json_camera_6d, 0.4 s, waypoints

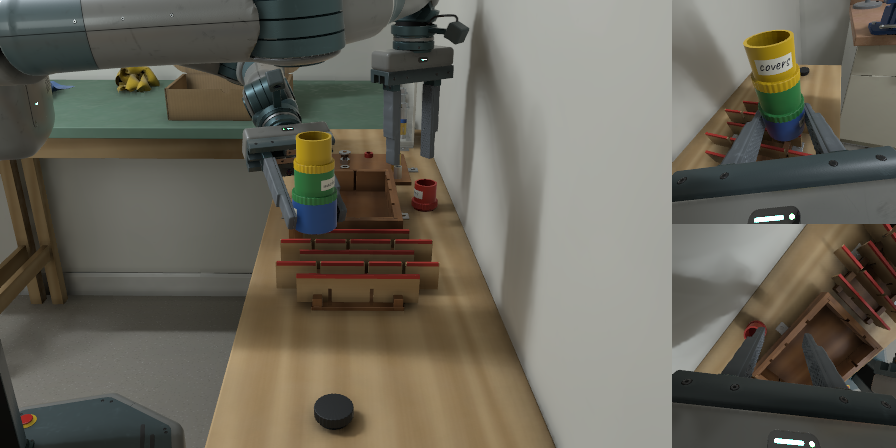R 122 -115 1015, 2 93 37, -85 21 -49, 60. L -28 -14 841, 31 73 -61, -94 14 -31, 58. Base. Camera 427, 0 -91 -41
{"right": {"position": [0.122, -0.115, 1.015], "rotation": [0.532, 0.302, -0.791, -0.847, 0.208, -0.489], "gripper": 0.060}, "left": {"position": [-0.028, -0.014, 0.841], "rotation": [0.140, -0.673, -0.726, -0.941, 0.139, -0.309], "gripper": 0.058}, "base": [0.000, 0.000, 0.000]}

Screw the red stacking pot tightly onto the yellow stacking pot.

{"right": {"position": [0.158, -0.100, 1.074], "rotation": [0.991, -0.015, -0.130, -0.113, 0.409, -0.906], "gripper": 0.060}, "left": {"position": [-0.028, -0.014, 0.841], "rotation": [0.139, -0.673, -0.726, -0.941, 0.138, -0.309], "gripper": 0.053}, "base": [0.000, 0.000, 0.000]}
